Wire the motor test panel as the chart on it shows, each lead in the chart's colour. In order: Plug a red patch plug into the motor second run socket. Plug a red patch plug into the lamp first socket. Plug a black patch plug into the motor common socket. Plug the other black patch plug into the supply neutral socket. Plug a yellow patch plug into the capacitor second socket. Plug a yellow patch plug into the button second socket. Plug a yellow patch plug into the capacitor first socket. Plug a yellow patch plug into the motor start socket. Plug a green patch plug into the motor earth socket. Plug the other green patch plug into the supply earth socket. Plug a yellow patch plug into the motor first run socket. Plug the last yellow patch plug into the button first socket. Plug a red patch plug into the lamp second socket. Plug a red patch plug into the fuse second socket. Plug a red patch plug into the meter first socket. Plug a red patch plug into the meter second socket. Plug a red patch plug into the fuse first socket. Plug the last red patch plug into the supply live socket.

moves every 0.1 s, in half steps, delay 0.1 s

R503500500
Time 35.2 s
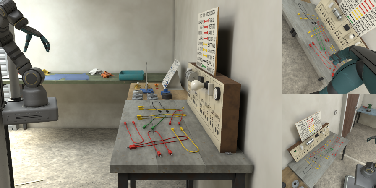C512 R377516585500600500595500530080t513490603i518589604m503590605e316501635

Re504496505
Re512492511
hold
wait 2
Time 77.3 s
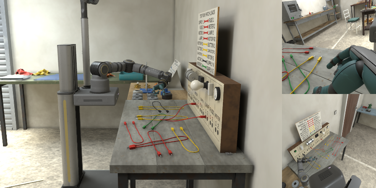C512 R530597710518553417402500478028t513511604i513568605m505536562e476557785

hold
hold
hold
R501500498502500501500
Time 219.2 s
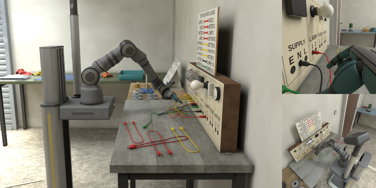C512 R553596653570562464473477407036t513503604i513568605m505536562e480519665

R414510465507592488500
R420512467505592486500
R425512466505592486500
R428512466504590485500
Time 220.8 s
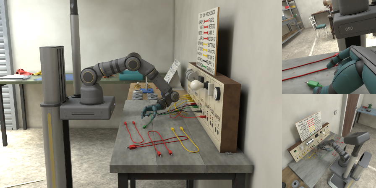C512 R507613627474553419405500531029t512511604i513568605m505536562e489538649

hold
hold
hold
R496504489500502500500t500505500i500494500
R492508477500504500500t500510500i500490500
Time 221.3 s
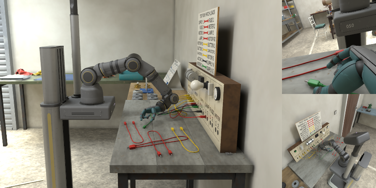C512 R506614626474553419405500531027t512512604i513567605m505536562e489538648

R489518464500506500500t501508500i501492500
R487528460500506500500t500500501i500499500
R489536464501506498500t500502500i499498500
R492536474i500497500
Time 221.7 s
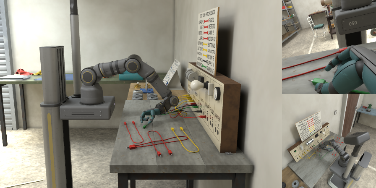C512 R505617621471553420406500534018t513517605i513560605m505536562e489540646

R496528485t501515496i501485496m500500498
Rt500501500i500499500m500500501
R500508497500500500500t500505499i500495499m500501500
Rt499496502i499506502m500500501
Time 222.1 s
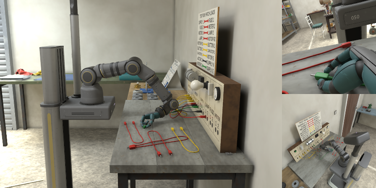C512 R504621620471553421406500535008t513524603i513554604m505536562e489542645

R498500499t500497501
Rt499496501
Rt499496501i500504501
Rt499502500i500499500
Rt499505500i500496500
Rt499506500i500495500
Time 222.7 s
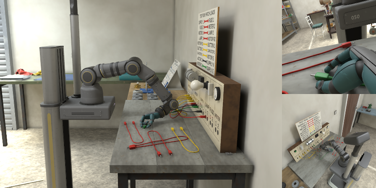C512 R504621620471553421406500535010t514523605i513555605m505536562e489542645

Rt499505500i500495500
Rt499505500i500495500
Rt499505500i500494500
Rt499505500i500494500
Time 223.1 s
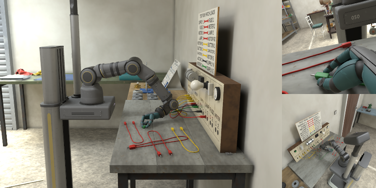C512 R504621620470553421406500535003t514528605i513550606m505536562e489542645

Rt500507497i501492497
Rt501519492i503481491m500500498
Rt503529485i506472483m500500497
Ri502473484
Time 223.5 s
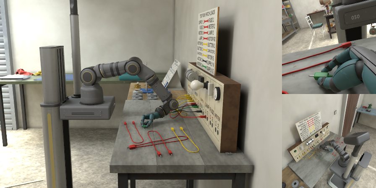C512 R504621619471553420406500535000t513530604i521547605m505536560e489542645

Rt503530485i498473484m500500497
Rt504531484i503470482
Ri505470482m500500497
hold
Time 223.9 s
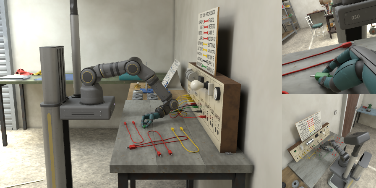C512 R504621619471553420406500535000t513530604i514548605m505536557e489542645

hold
Rm499497497
hold
hold
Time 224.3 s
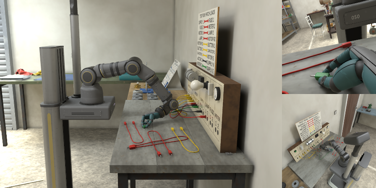C512 R504621619471553420406500535000t513530604i514548605m505534554e489542645

hold
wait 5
R506478502502498501500
R515454506502492501500
R537428518502472501500
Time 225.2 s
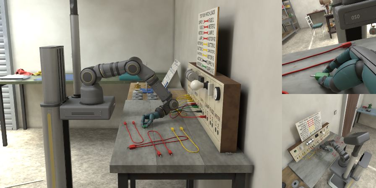C512 R504621619471553421406500535000t512530604i514548605m504534554e489542645

R560414527500450503500
R577420538500432503500
R586432542499420504500
R587446540499414502500
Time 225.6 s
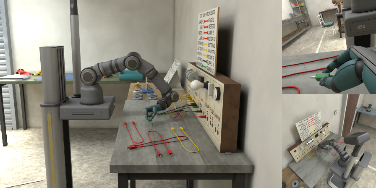C512 R513608623490554416401499512000t510530604i514548605m504534553e487533651

R586456539498412503500
R582464537498410503500
R579468534498410503500
R579472532498410503500
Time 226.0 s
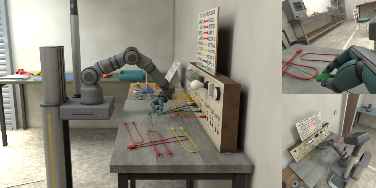C512 R525602628522553418404498473000t507531603i514547605m504534553e486528657

R579472532499410502500
R582474531499410502500
R584476531498410503500
R591480528498410503500
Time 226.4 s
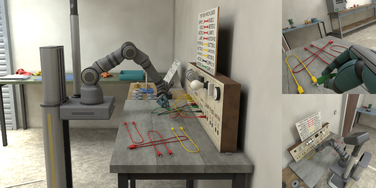C512 R540598634559553439430496429000t501532602i515543604m504534553e480519660

R598488529496412502500
R611502528497414500500
R619516524497420500500
R613532520499440502500
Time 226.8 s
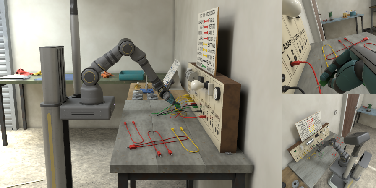C512 R556596640579553470468494405000t508546597i518523592m504535553e479517660

R596540512500462500500
R571540506
R547532500
R526522499
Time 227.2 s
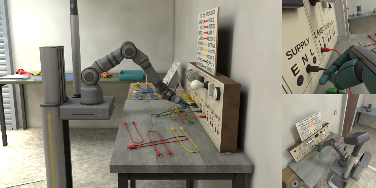C512 R570602643584553487489493401000t511549595i519521590m504535554e483523659

hold
R504504498500500500500
hold
hold
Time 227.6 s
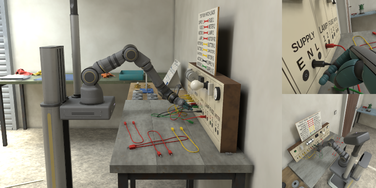C512 R572604643584553487489493401000t511550595i519521590m504535554e484525659

hold
R493480502t503494503i498510507m501502506
R485460506502504504500t497471508i494539515m500501508
R461446518503512512500t501464508i495543514m500501507
R440448530506520522500t502467506i496539510m500500504
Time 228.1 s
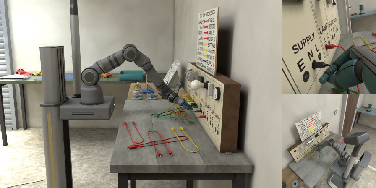C512 R571601643584553487488494401000t507538599i516537599m505536560e482522659

R424460538509528532500t504480503
R419474542511532536500
R420488540512534537500t501497500
R423496540514534538500
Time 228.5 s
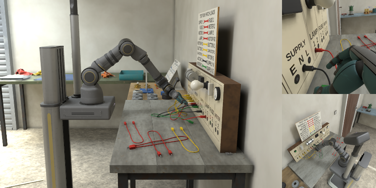C512 R562596647575563480478495403028t512511605i513568606m505536563e478516660

R427500538517534538500
R430502537520534537500
R431504536521534536500t501501500i500499499
R428504536521534536500
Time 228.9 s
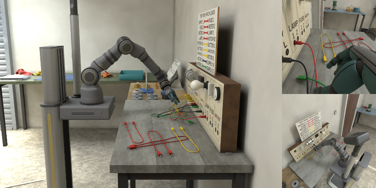C512 R549596653555579474461497408029t512510604i513568606m505536563e476514661

R425508536522532534500
R421514536523532532500
R419530534524532531500
R422548531524530528500
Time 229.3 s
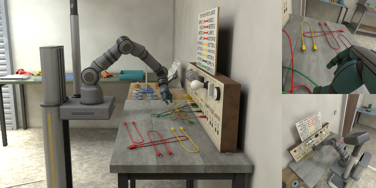C512 R537597659537590475446499416028t513511604i513567605m505536563e476514660

R443564520517522520500
R468568506
R487552498
hold
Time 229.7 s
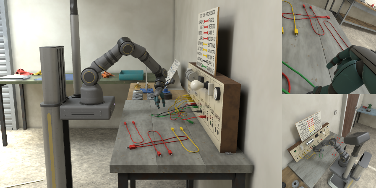C512 R528606662525595480437500422028t513511604i513567605m505536563e479517659

R500512497
hold
hold
hold
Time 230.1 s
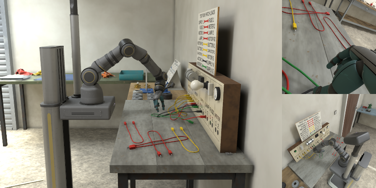C512 R528609662524595480437500423028t513511604i513567605m505536563e479518659

R508504493t500505500i500495500
R514510488t500511500i500489500
R522520481t500503500i500497500
R526526479t501512498i501488498m501500498
R524532481t500502500i500497500m501500500
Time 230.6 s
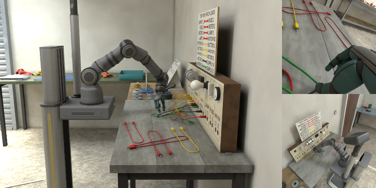C512 R531611660524595480437500423016t513519604i513559605m505536562e481520659

R522536481t500502500i500497500
R516538485t499501501i499500501m500500501
R511534488t501510498i501490498m500500499
R508526493t500500501i500499500m499500500
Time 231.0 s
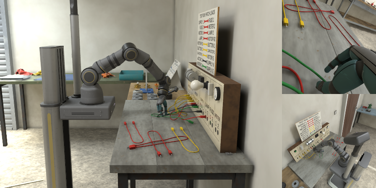C512 R534617658524595480437500423008t513524604i513554605m506536562e484524659

R502514497t500505499i500495499
Rt499497501i499504501m500500501
hold
hold
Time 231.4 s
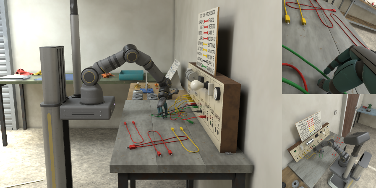C512 R534619657524595480437500423007t513525604i513553605m505536563e484526659

Rt500502500i500499500
Rt500505500i500496500
Rt500505500
Rt500505500i500496500
Rt500504500i501496500
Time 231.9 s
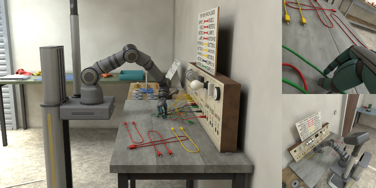C512 R534619657524595480437500423002t513528604i513551605m505536563e484526659

Rt500504500i501496500
Rt500504500i501495500
Rt500504500i500496500
Rt500505500i500495500
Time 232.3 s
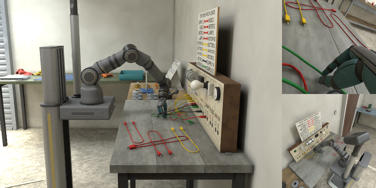C512 R534619657524595480437500423000t513532605i514547606m505536563e484526659

Rt500506500i501494499
Rt500508499
Ri501493498
Rt501510497i501490497m500500499
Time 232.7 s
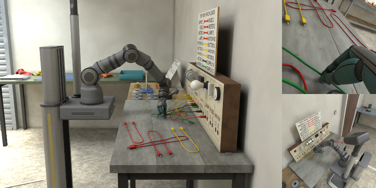C512 R534619657524595480437500423000t513534606i514545606m505536563e484526659

Rt501518494i502483493m500500497
Rt502522492i504479491
Rm500500497
Rm500500497
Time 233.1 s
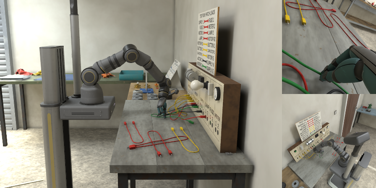C512 R534619657524595480437500423000t513537605i516543606m505537560e484526659

hold
R491500498m500500497
R477500498t503520492
R458500496m500500497
R440500497
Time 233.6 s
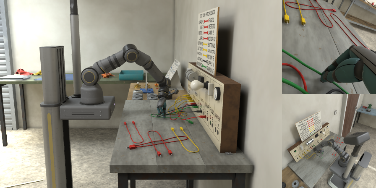C512 R532619657524595480437500423000t511537605i514543605m505537557e484524658

R428500496m500500498
R421500496m500500498e474462485
R418500496
R416500495m500501498
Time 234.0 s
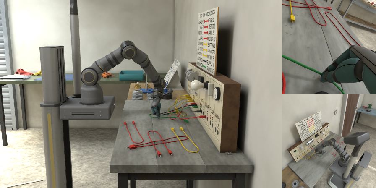C512 R522619657525595480437500422000t511537605i514543605m505537554e480518657

R418500496
R416502495
R416502495
R418504496
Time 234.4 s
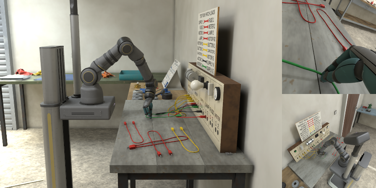C512 R510619656525595480437500422000t511537605i514543605m505538553e476513656

R418504496
R418504496
R418506496
R419506494
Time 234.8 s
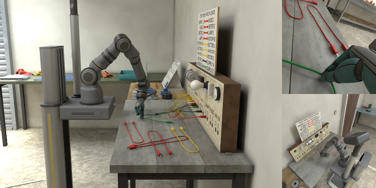C512 R498620656525595480437500422000t511537605i514543605m505538553e472509657

R429510494
R444512495t503518493i503483492
R461512498t503519493i503482492
R477512498t502520492
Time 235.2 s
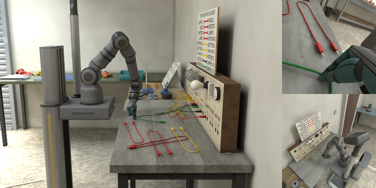C512 R488620655525595480437500422000t512536605i515543605m505538553e469507657

Rt502520492i503481491
hold
R497512498500500503500
Rt502521492
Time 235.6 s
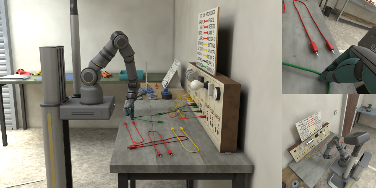C512 R486620655525595480437501423000t513536605i514543605m505538553e469507658

hold
hold
Rt502513495i502489495m500500501
Rt501494500i500506500m500497504
Rt501479499i499521500m500499508
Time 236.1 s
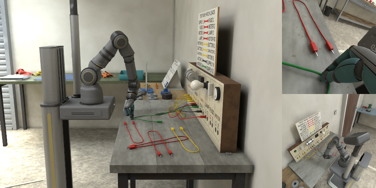C512 R485620656525595481437501423000t513536605i514543605m505537554e469507657

Rt500474499i498525500m500499508
Rt499472498i499523498
Rt498474498i499521499
Rt497479498i499517499
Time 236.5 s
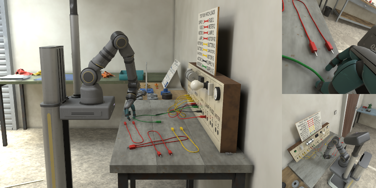C512 R485621655524595480437500423020t515517603i513563604m505536562e469507657

R503506500t497484499i499513500
R504490498t498498501i499500501
R508466496t499512502i500488501m500500498
R527440488494494491500t500521501i501480499m500500497
